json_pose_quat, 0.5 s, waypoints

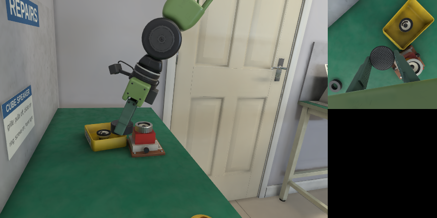R 926 169 89, 36 6 -93, 17 -98 0, 57. Camera 712 665 302, 20 -94 -28, -97 -23 8
{"arm": {"position": [0.926, 0.169, 0.089], "rotation": [0.015, -0.979, -0.086, -0.183], "gripper": 0.057}}

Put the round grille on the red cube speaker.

{"arm": {"position": [0.892, 0.093, 0.098], "rotation": [0.008, -0.982, -0.057, -0.183], "gripper": 0.048}}
